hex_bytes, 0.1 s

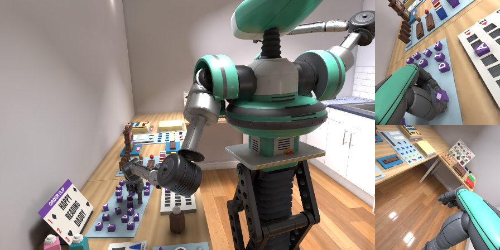R 380 80 1284, 0 100 0, -30 0 95, 96, tips 15 -12 123, 21 106 124, 4 106 125, -13 107 122, -28 104 102. L -241 568 940, 0 100 0, 23 0 -97, 10, tips 15 -28 124, 16 -63 125, 7 -44 71, -10 -40 63, -21 -39 57. Base. Camera 606, -1 25 97, 100 5 0

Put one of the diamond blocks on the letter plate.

8008008008008008000008008008008008008008008008008008008008008008008337DF78A8017FF76EFFF800800800800800800800800800800800800800800800800800800
